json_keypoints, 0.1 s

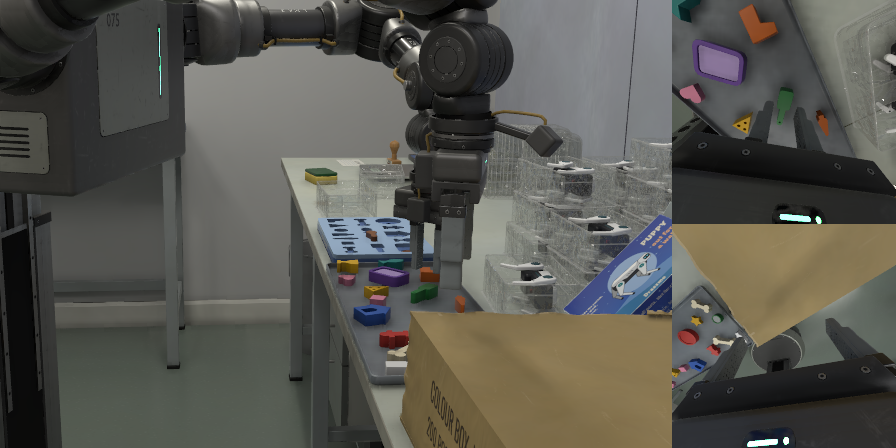R 582 -207 204, 0 0 -100, 0 -100 0, 110. L 495 304 61, 0 1 -100, 91 -42 0, 30. Camera 656 -1138 452, -21 95 -22, 98 22 2
{"right": {"points": [582.0, -207.2, 323.9, 582.0, -142.2, 203.9, 582.0, -272.2, 203.8]}, "left": {"points": [494.7, 303.6, 181.0, 517.5, 293.7, 60.9, 472.1, 314.8, 61.0]}}

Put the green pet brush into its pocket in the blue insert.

{"right": {"points": [581.9, -206.5, 323.9, 582.0, -141.5, 203.9, 581.7, -271.5, 203.9]}, "left": {"points": [494.6, 304.0, 177.7, 518.0, 293.0, 57.9, 472.5, 313.7, 57.5]}}
